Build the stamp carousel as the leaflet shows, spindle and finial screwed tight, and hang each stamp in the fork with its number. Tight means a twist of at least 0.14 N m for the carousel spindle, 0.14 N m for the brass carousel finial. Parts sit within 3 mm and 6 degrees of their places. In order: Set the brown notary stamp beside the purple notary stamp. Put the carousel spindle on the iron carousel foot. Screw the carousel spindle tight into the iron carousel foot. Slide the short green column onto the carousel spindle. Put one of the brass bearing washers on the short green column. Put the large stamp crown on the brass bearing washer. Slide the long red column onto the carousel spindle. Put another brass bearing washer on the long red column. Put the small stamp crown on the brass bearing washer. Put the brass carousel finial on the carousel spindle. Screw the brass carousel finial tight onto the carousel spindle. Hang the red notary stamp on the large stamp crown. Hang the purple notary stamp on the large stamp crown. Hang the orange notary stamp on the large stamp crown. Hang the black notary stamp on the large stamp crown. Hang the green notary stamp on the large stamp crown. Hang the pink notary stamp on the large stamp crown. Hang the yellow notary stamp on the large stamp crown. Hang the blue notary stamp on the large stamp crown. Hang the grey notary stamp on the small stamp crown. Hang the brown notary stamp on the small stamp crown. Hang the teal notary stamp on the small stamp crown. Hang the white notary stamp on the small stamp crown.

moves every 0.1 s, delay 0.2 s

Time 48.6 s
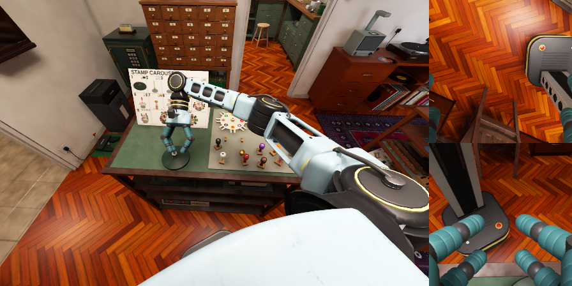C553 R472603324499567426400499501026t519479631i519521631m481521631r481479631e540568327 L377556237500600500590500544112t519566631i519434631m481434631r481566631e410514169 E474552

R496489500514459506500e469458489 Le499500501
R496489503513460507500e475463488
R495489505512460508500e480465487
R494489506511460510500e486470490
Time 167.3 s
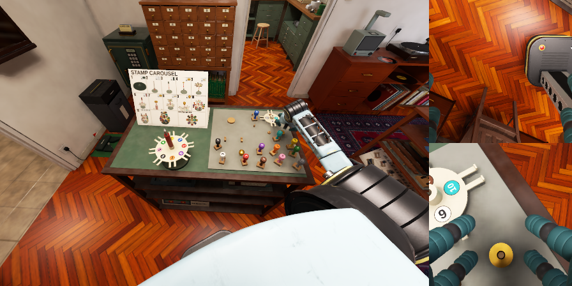C553 R601637389532582547582500443042t519471631i519529631m481530631r481470631e600597288 L377556238500600500590500544112t519566631i519434631m481434631r481566631e409514170 E474552

R501522499
R500520499
R500516499
R500510499
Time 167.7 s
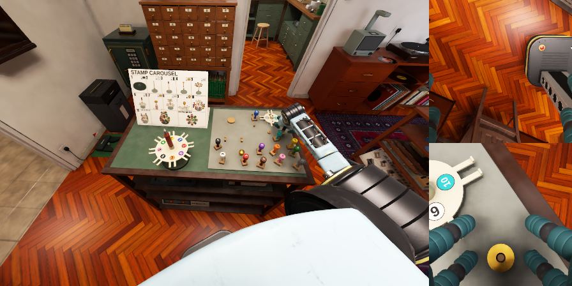C553 R601643389533582547582499443042t519471631i519529631m481530631r481470631e599598288 L377556238500600500590500544112t519566631i519434631m481434631r481566631e409514169 E474552

hold
hold
Rt500506500i500495500m500495500r500505500
Rt500501500i500498500m500498500r500501500
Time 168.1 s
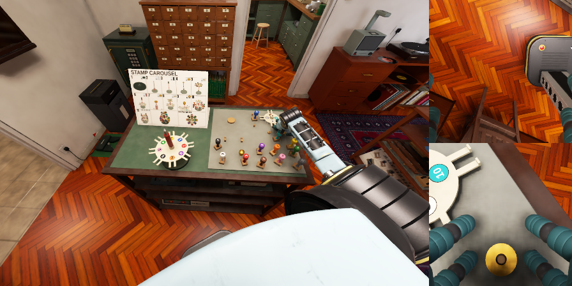C553 R601647389533582547582499443042t519471631i519529631m481530631r481470631e598599288 L377556238500600500590500544112t519566631i519434631m481434631r481566631e409514169 E474552

Rt500505499i500493499m500493499r500507499
Rt500505500i500496500m500496500r500504500
Rt500505500i500496500
Rt500504501i500497501m500497501r500503501
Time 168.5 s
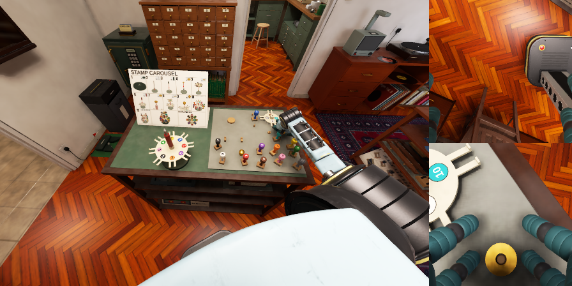C553 R601648389533582547582500443036t519474631i519526631m481527631r481473630e598599288 L377556238500600500590500544112t519566631i519434631m481434631r481566631e409514170 E474552

Rt500504500i500496501m500496501r500503501
Ri500496500r500504500
Rt500501500i500499500m500499500r500501500
Rt500504498i500494498m500494498r500506498
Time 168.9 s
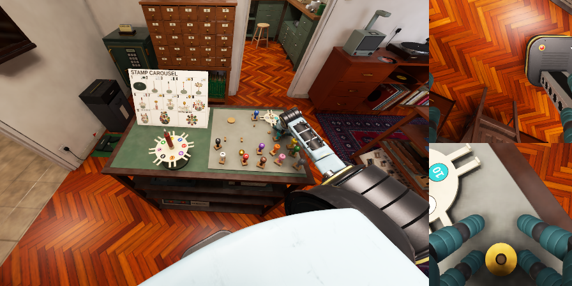C553 R601648389533582547582500443026t519479631i519522631m481523631r481477631e598599288 L377556238500600500590500544112t519566631i519434631m481434631r481566631e409514170 E474552

Rt500505499i500494498m500493498r500507498
Rt500505499i500494498
hold
Rt500496501i500504501m500499500r500502500
